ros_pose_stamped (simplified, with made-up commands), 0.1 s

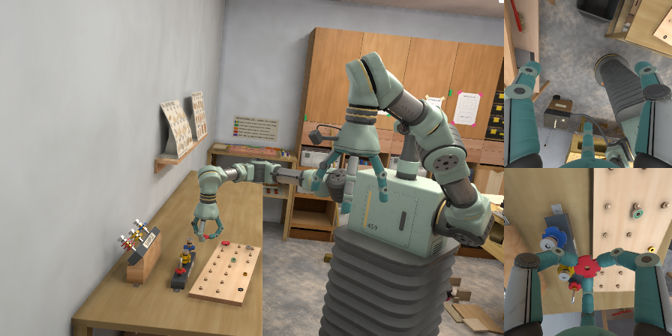R 387 -552 116, 0 0 -100, -10 99 1, 30, tips 0 -24 132, 20 11 131, -20 11 131. L 563 113 503, 0 0 -100, 0 -100 0, 142, tips 0 82 147, 71 -41 147, -71 -41 147. Base. Camera 1254 514 711, -69 -69 -22, -72 69 10
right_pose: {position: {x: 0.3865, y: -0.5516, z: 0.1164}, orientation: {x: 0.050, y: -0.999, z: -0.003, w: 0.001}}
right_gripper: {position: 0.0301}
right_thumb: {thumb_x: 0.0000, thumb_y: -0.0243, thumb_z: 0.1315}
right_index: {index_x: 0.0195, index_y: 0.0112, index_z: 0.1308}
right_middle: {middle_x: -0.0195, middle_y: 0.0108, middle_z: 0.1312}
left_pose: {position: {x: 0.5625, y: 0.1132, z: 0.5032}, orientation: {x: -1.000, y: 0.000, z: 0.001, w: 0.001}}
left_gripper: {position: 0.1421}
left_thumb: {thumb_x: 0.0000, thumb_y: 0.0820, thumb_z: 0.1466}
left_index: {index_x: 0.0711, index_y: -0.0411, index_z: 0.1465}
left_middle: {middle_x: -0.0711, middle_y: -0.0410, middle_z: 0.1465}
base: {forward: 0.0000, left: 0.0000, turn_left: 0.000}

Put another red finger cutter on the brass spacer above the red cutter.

right_pose: {position: {x: 0.4583, y: -0.5244, z: 0.1187}, orientation: {x: 0.018, y: -1.000, z: 0.000, w: -0.002}}
right_gripper: {position: 0.0155}
right_thumb: {thumb_x: 0.0000, thumb_y: -0.0115, thumb_z: 0.1239}
right_index: {index_x: 0.0008, index_y: 0.0010, index_z: 0.1180}
right_middle: {middle_x: -0.0016, middle_y: 0.0008, middle_z: 0.1192}
left_pose: {position: {x: 0.5622, y: 0.1133, z: 0.5034}, orientation: {x: -1.000, y: 0.000, z: 0.000, w: 0.000}}
base: {forward: -0.0002, left: -0.0001, turn_left: 0.000}
